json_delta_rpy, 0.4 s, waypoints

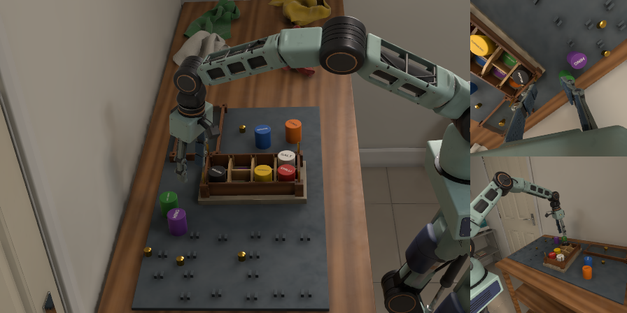R 677 -117 142, 11 -9 -99, 59 81 -1, 60. Base. Camera 548 1333 1261, 1 -80 -60, -100 4 -7

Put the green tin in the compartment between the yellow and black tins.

{"arm": {"position": {"x": 66.9, "y": 14.5, "z": -29.9}, "rotation": {"roll": -1.9, "pitch": -3.5, "yaw": 0.0}}, "base": {"forward": -0.1, "left": 0.0, "turn_left": 0.0}}
